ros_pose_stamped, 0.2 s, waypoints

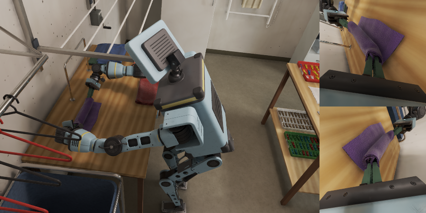R 690 -189 827, 9 83 -56, 30 51 81, 3. L 694 74 819, 7 -81 -58, -27 54 -80, 5. Base. Camera 127 1046 1994, 4 -73 -69, -99 -12 6
right_pose: {position: {x: 0.6903, y: -0.1893, z: 0.8266}, orientation: {x: -0.158, y: -0.868, z: -0.470, w: 0.032}}
right_gripper: {position: 0.0033}
left_pose: {position: {x: 0.6939, y: 0.0738, z: 0.8190}, orientation: {x: 0.139, y: -0.877, z: 0.459, w: 0.034}}
left_gripper: {position: 0.0050}
base: {forward: 0.0000, left: 0.0000, turn_left: 0.000}

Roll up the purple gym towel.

right_pose: {position: {x: 0.6946, y: -0.1885, z: 0.8181}, orientation: {x: -0.149, y: -0.882, z: -0.448, w: 0.019}}
right_gripper: {position: 0.0054}
left_pose: {position: {x: 0.6974, y: 0.0733, z: 0.8106}, orientation: {x: 0.131, y: -0.892, z: 0.431, w: 0.023}}
left_gripper: {position: 0.0034}
